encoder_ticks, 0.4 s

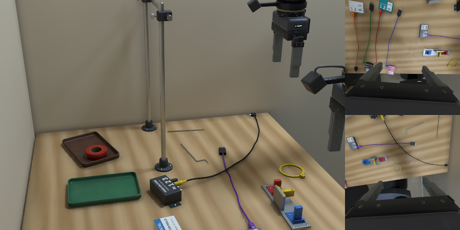R joints -12 10 10 86 -20 91 23, 407 -180 277, 0 0 -100, 0 -100 0, 110. L joints -9 14 2 85 -20 86 13, 443 233 244, 0 0 -100, 0 -100 0, 110. Torso joints 407. Base. Camera 810 831 614, -11 -91 -41, -99 13 -1
1908,2166,2162,3031,1817,3086,2313,110,1946,2203,2070,3011,1818,3026,2196,110,407,0,0,2048

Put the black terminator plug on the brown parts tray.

1908,2166,2162,3031,1817,3086,2313,110,1946,2204,2070,3011,1818,3026,2196,110,407,2,-24,2172
